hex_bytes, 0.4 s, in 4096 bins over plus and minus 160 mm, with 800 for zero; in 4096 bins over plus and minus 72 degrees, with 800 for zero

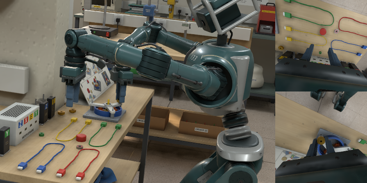R -23 513 1781, 0 100 0, 41 0 -91, 26. L -174 442 1453, -1 100 -1, -18 -1 -98, 49. Base. Camera 574, 2 26 97, 100 -9 0

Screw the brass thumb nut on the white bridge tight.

8008008007FD7FF942FF38008008008008008008F1800800800
